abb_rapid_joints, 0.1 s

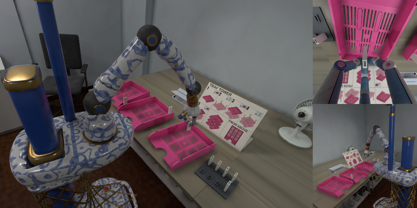R joints 3 32 -8 108 19 28 -99, 556 -58 179, 23 5 -97, 27 96 11, 6, tips 0 -12 146, 12 6 146, -7 4 146. Torso joints 574. Base. Camera -28 -650 822, 41 72 -56, 89 -44 10
MoveAbsJ [3.0,32.4,-7.6,108.2,19.2,28.2,-98.6], vmax, fine, tool0;
g_MoveTo 6.2;
Set_thumb [0.0,-12.1,146.3];
Set_index [11.6,6.2,146.1];
Set_middle [-7.1,3.8,145.5];
Set_torso [573.8];
Set_base [0.0,0.0,0.0];

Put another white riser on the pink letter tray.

MoveAbsJ [-6.8,31.0,-9.4,109.3,17.3,28.1,-88.2], vmax, fine, tool0;
g_MoveTo 0.0;
Set_thumb [0.0,-6.9,143.3];
Set_index [6.6,1.3,143.1];
Set_middle [-4.1,1.8,143.5];
Set_base [0.1,-0.1,0.0];
